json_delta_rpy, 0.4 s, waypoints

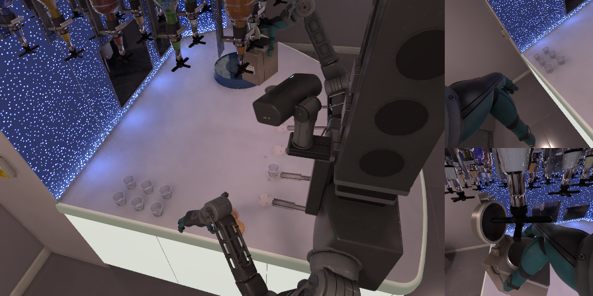R 382 -546 837, 26 55 -80, 90 -43 1, 90, tips 15 -8 124, 20 98 125, 3 97 126, -13 97 122. L 502 8 370, 0 0 -100, -100 0 0, 96, tips 15 12 123, 21 -106 124, 4 -106 125, -13 -107 122. Base. Camera 150 554 1453, 25 -65 -72, -96 -28 -8

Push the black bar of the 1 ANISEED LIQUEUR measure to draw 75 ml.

{"right": {"position": {"x": -0.1, "y": -0.5, "z": 1.9}, "grip": 0.79, "thumb": {"thumb_x": 1.5, "thumb_y": 48.4, "thumb_z": 0.8}, "index": {"index_x": 0.0, "index_y": -27.2, "index_z": 0.7}, "middle": {"middle_x": 0.9, "middle_y": -23.4, "middle_z": -2.9}, "ring": {"ring_x": 0.6, "ring_y": -6.8, "ring_z": 0.9}}, "left": {"position": {"x": 0.0, "y": -0.6, "z": 0.1}}}
